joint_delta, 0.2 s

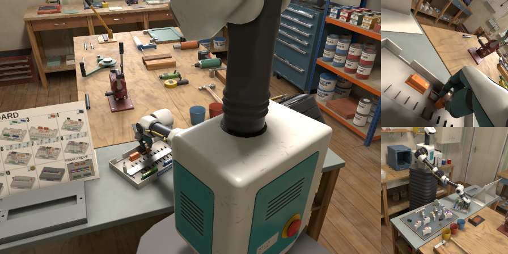R joints 50 -1 29 0 -38 -9, 695 -217 28, 9 -8 -99, 99 14 8, 0, tips -1 39 121, 19 51 122, 6 45 62, -10 43 56, -22 42 51. Torso joints 454. Base. Camera -277 307 812, 66 -52 -53, -62 -78 -1

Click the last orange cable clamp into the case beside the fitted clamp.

R491500522501479500500t518522493i501486493m500500501r500500500l501500500 B500500500
